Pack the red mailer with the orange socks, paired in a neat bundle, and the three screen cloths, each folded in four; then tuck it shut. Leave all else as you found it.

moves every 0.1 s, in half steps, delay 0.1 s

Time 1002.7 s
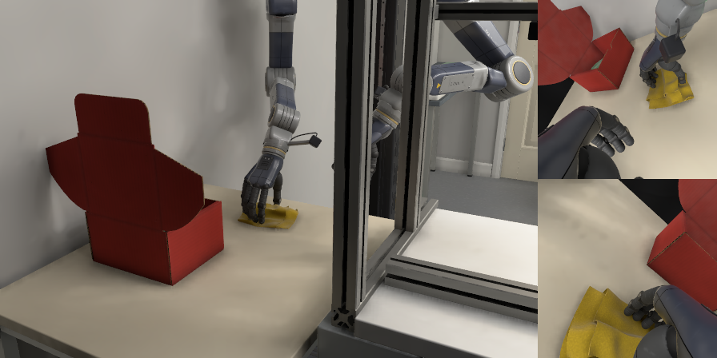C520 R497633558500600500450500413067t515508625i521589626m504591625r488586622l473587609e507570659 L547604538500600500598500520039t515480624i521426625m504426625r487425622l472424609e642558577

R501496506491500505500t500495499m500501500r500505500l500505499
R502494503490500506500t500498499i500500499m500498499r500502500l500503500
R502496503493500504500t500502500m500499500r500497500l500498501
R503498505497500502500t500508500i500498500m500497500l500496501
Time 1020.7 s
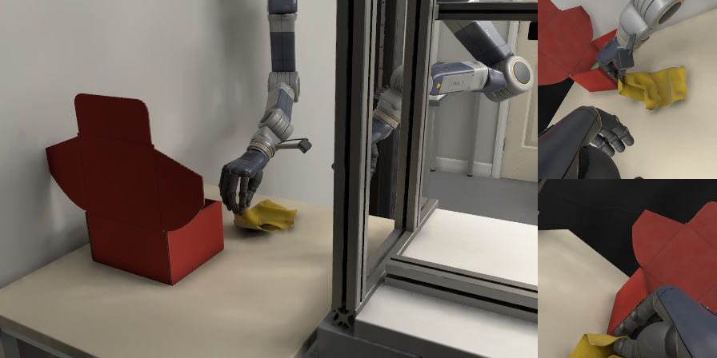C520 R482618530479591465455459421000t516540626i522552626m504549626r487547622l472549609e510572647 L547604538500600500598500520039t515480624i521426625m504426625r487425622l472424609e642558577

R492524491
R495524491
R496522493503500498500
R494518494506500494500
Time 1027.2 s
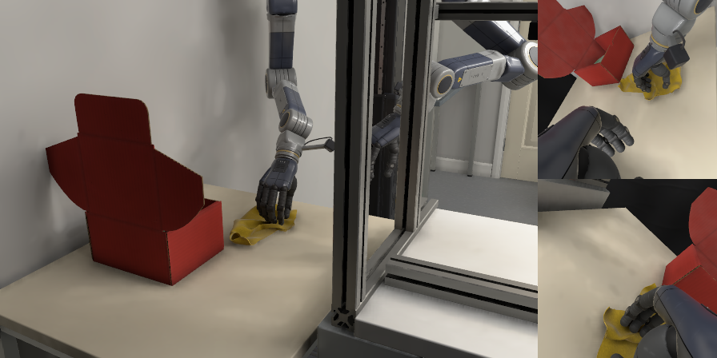C520 R506632549495599489463488408035t515522624i521572625m504572626r487572622l472575609e507571656 L558601537500600500598500520039t515480624i521426625m504426625r487425622l472424609e651550579

R496508497503500498500t500494501i500504500m500504500r500504500l500503500
R495506496503500498500t500491501i500504500m500504500r500505500l500504500
R495506496503500498500t501491501i500504500r501505500
R496508497t501490500i500505500m500505500r500506500l500505500
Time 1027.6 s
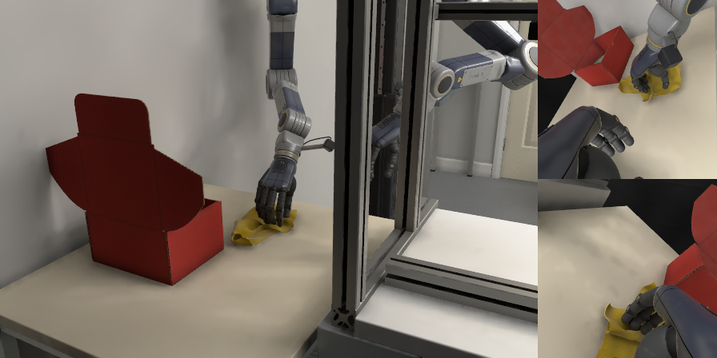C520 R505632548496600491463490408045t514517624i521577625m504577626r487578622l472580609e508571655 L558601537500600500598500520039t515480624i521426625m504426625r487425622l472424609e651550579

R497508499503500501500t501491500i500503500m500503500r500502500
R497508499503500501500t501488500i500505500m500505500r500504500l501505500
R497508499502500499500r500502500
R496508500502500499500t502487499i500506500m500506499r500505500l500505500
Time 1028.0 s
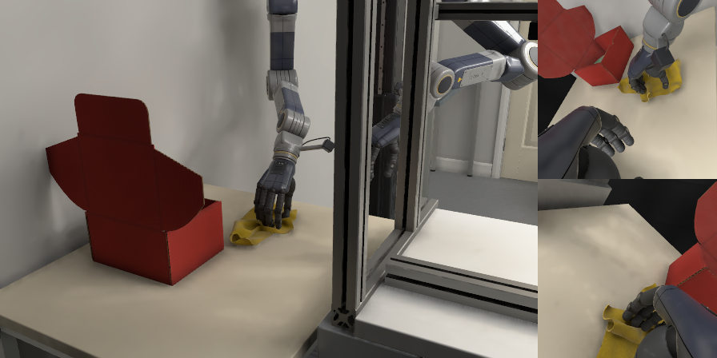C520 R505633546497600493463492407058t514509624i521582625m503582626r488583622l472585609e508571652 L558601537500600500598500520039t515480624i521426625m504426625r487425622l472424609e651551579

R496508500r500504500
R497508499502500499500t502489499i500506500m501506500r500506500l500505499
R497506499
Rt501495500
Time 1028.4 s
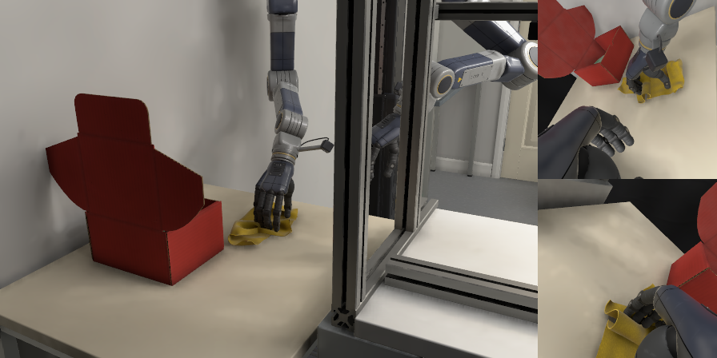C520 R504633545498600495463494407075t515498623i521588625m504588625r487589622l472591609e508571650 L558601537500600500598500520039t515480624i521426625m504426625r487425622l472424609e651551579

Rt500499500m500501500
Rt499506501i500498500m500499500r500494500l500494501
Rt499512501i500495500m500497499
Rt500517501i500493500m500496499
Rt500516501i500494500m500496500r500497500l500498500
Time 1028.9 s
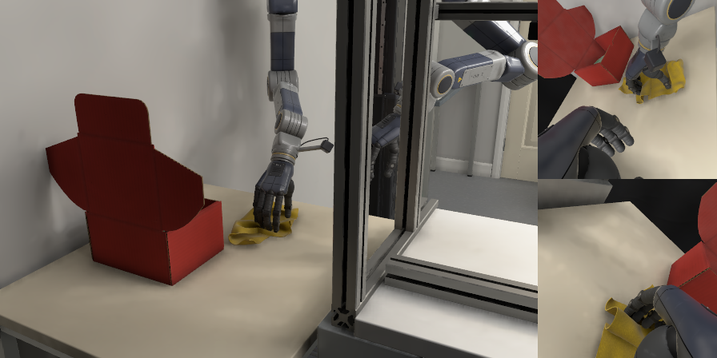C520 R504633545498600495463494407075t515498624i521588625m504589625r487586622l473587609e509571650 L558601538500600500598500520039t515480624i521426625m504426625r487425622l472424609e651550579

Rt500511500m500496500r500496500l500497500
Ri500497500m500496500r500495500l500495500
Rt500503500m500496500r500494500l500494500
Ri500497500m500497500r500495500l500495500
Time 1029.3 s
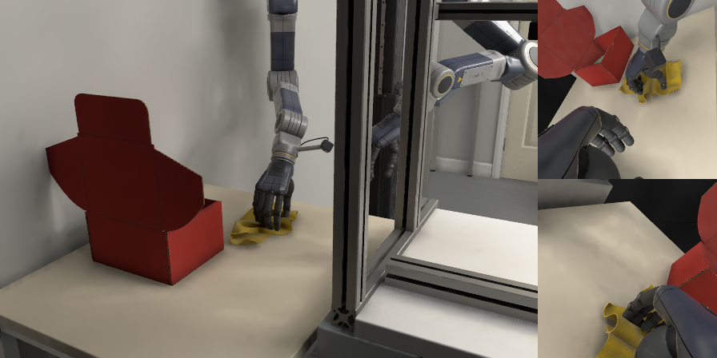C520 R504633545498600495463494407057t515511624i521582625m504584625r488581622l473583609e509571650 L558601538500600500598500520039t515480624i521426625m504426625r487425622l472424609e651551579

Rm500497500r500496500l500496500
Rr500497500
Rl500498500
Ri500499500m500499500r500498500
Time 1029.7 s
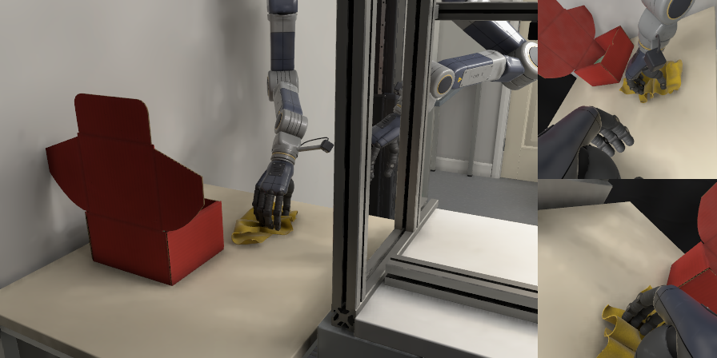C520 R504633545498600495463494407053t515511624i521579625m504580625r488575622l472577609e509571650 L558601537500600500598500520039t515480624i521426625m504426625r487425622l472424609e651551579

hold
Rl500499500
Rm500499500r500499500
hold
R497506502t500501500i500501500m500500501r500501500l500501500
R497506499501500502500t500497500i500506500m499506501r500507500l500506501
R496506497t500497500i500508500m500507500r500511500l500512500
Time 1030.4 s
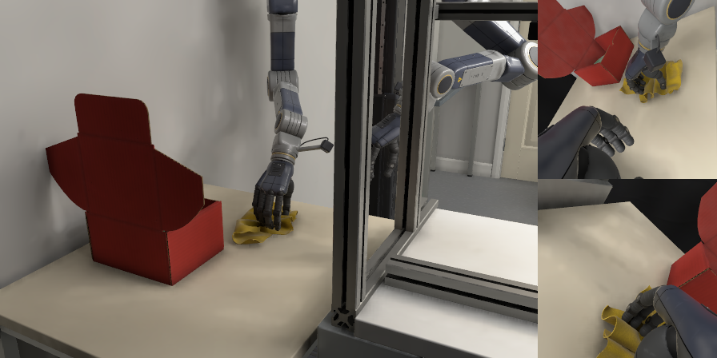C520 R504633545498600495463494407053t515510624i521579625m504579625r488574622l472576609e509571650 L558601538500600500598500520039t515480624i521426625m504426625r487425622l472424609e651551579

R496506497500500500500t500488500i500516500m500516500r500520500l500517498
R495506498t500496500i500506500m500506500r500509500l501506499
R495506498502500499500t501489500i500509500m500510500r500512499l501507498
R495506498i500504500m500504500r500505499l500505498
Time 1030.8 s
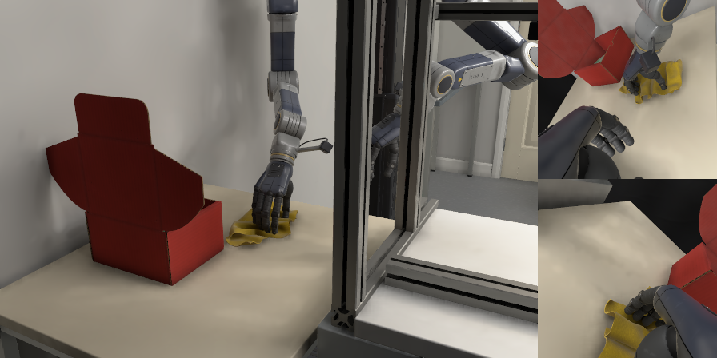C520 R504633543498600496463495407074t515503624i521591626m504591626r487591622l473591608e509572648 L558601537500600500598500520039t515480624i521426625m504426625r487425622l472424609e651551579

R496506497t501486498i500507500m500510499r500510500l499510496
R497504499t500490499i500506500m500506500r500506500
R497504499t501489497i500508499m500508500r500507500l499507496
R497502499t501493497r500505500l500504498
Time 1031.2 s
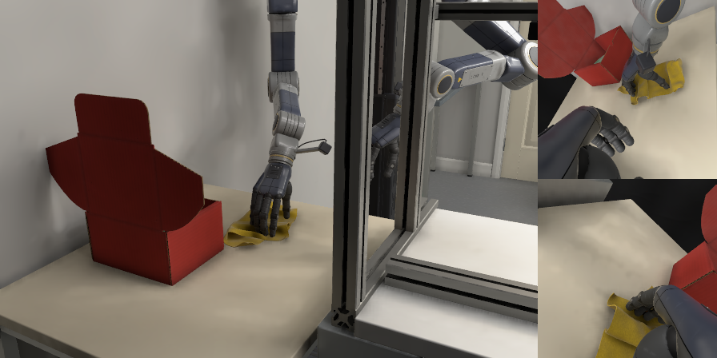C520 R503633542499600497463496407096t515488623i521601626m504601625r487601622l472600605e509572646 L558601537500600500598500520039t515480624i521426625m504426625r487425622l472424609e651551579

R498502501l500503498
Rt500499500r500501500
Rt500501501
Rt499503501
